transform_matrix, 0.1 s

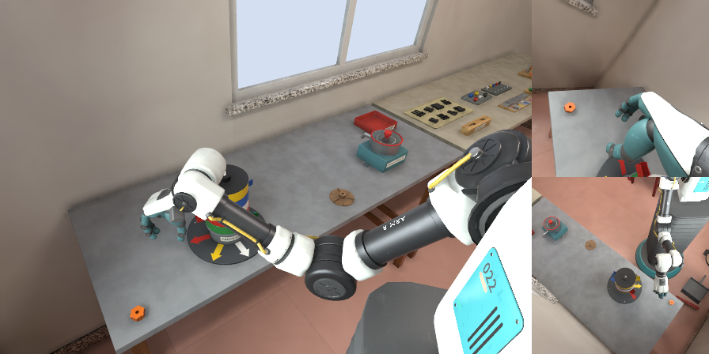R 576 -241 193, 0 0 -100, 100 3 0, 48, tips 15 13 124, 24 76 125, 6 76 125, -10 40 66, -22 39 59. Base. Camera 254 218 790, 15 -76 -63, -97 -22 3
matrix: -0.034 0.999 -0.003 0.576 0.999 0.034 -0.003 -0.241 -0.003 -0.003 -1.000 0.193; gripper: 0.048; thumb: 0.015 0.013 0.124; index: 0.024 0.076 0.125; middle: 0.006 0.076 0.125; ring: -0.010 0.040 0.066; little: -0.022 0.039 0.059
base: 0.000 0.000 0.000

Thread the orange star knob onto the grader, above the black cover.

matrix: -0.155 0.988 -0.003 0.595 0.988 0.155 -0.003 -0.198 -0.002 -0.003 -1.000 0.158; gripper: 0.044; thumb: 0.015 0.016 0.124; index: 0.024 0.077 0.125; middle: 0.006 0.077 0.125; ring: -0.010 0.040 0.067; little: -0.021 0.039 0.060
